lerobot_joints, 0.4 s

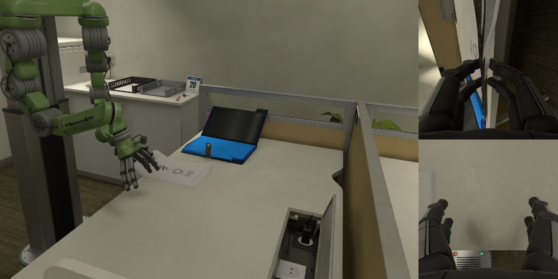R joints 1 -18 47 82 150 100 -122, 559 -207 107, 47 0 -88, 0 -100 0, 126, tips 18 -74 147, 18 74 147, -18 74 146, -18 -74 146. L joints -48 -42 26 90 -57 -53 102, 417 76 24, 91 -1 -41, -41 1 -91, 1, tips 18 4 148, 18 -13 148, -18 -12 148, -18 5 148. Torso joints 707. Base. Camera 1130 -1113 653, -31 88 -35, 94 35 3
{"right_j1.pos": 1.4, "right_j2.pos": -17.9, "right_j3.pos": 47.2, "right_j4.pos": 81.7, "right_j5.pos": 150.0, "right_j6.pos": 99.5, "right_j7.pos": -121.9, "right_grip.pos": 100, "right_thumb_x.pos": 18.4, "right_thumb_y.pos": -73.9, "right_thumb_z.pos": 146.5, "right_index_x.pos": 18.4, "right_index_y.pos": 74.2, "right_index_z.pos": 146.8, "right_middle_x.pos": -18.4, "right_middle_y.pos": 74.0, "right_middle_z.pos": 146.3, "right_ring_x.pos": -18.4, "right_ring_y.pos": -74.1, "right_ring_z.pos": 146.5, "left_j1.pos": -48.1, "left_j2.pos": -41.9, "left_j3.pos": 26.1, "left_j4.pos": 89.9, "left_j5.pos": -57.5, "left_j6.pos": -52.9, "left_j7.pos": 102.1, "left_grip.pos": 1, "left_thumb_x.pos": 18.4, "left_thumb_y.pos": 3.8, "left_thumb_z.pos": 147.6, "left_index_x.pos": 18.4, "left_index_y.pos": -12.9, "left_index_z.pos": 148.4, "left_middle_x.pos": -18.4, "left_middle_y.pos": -11.5, "left_middle_z.pos": 147.8, "left_ring_x.pos": -18.4, "left_ring_y.pos": 5.3, "left_ring_z.pos": 147.6, "t1.pos": 706.6, "forward.pos": 0.0, "left.pos": 0.0, "turn_left.pos": 0.0}

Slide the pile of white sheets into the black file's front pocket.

{"right_j1.pos": 1.4, "right_j2.pos": -17.8, "right_j3.pos": 47.2, "right_j4.pos": 81.7, "right_j5.pos": 150.0, "right_j6.pos": 99.5, "right_j7.pos": -121.9, "right_grip.pos": 100, "right_thumb_x.pos": 18.4, "right_thumb_y.pos": -74.0, "right_thumb_z.pos": 146.5, "right_index_x.pos": 18.4, "right_index_y.pos": 74.1, "right_index_z.pos": 146.8, "right_middle_x.pos": -18.4, "right_middle_y.pos": 74.0, "right_middle_z.pos": 146.2, "right_ring_x.pos": -18.4, "right_ring_y.pos": -74.3, "right_ring_z.pos": 146.9, "left_j1.pos": -40.0, "left_j2.pos": -50.2, "left_j3.pos": 43.4, "left_j4.pos": 100.1, "left_j5.pos": -25.3, "left_j6.pos": -62.6, "left_j7.pos": 69.6, "left_grip.pos": 0, "left_thumb_x.pos": 18.4, "left_thumb_y.pos": -8.2, "left_thumb_z.pos": 142.0, "left_index_x.pos": 18.4, "left_index_y.pos": 7.0, "left_index_z.pos": 139.4, "left_middle_x.pos": -18.4, "left_middle_y.pos": 5.4, "left_middle_z.pos": 139.8, "left_ring_x.pos": -18.4, "left_ring_y.pos": -11.8, "left_ring_z.pos": 139.2, "t1.pos": 706.6, "forward.pos": 0.1, "left.pos": 0.0, "turn_left.pos": 0.0}
